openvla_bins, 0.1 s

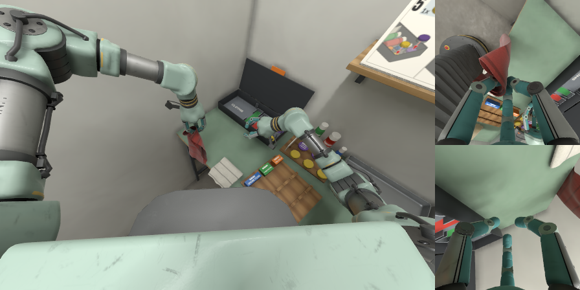R 155 -67 750, -55 10 83, -80 -33 -50, 32, tips 0 -24 146, 20 12 146, -21 12 147. L -86 -67 634, 5 51 86, -23 -83 51, 0, tips 0 6 147, 8 -7 148, -5 -2 147. Base. Head -3 56. Camera 1492, 0 -55 -83

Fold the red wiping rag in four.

128 128 128 128 128 128 58 128 128 128 128 128 128 128 128 128 133 126 132 128 128 128 71 128 128 128 128 128 128 128 128 128 128 128 128 128 128
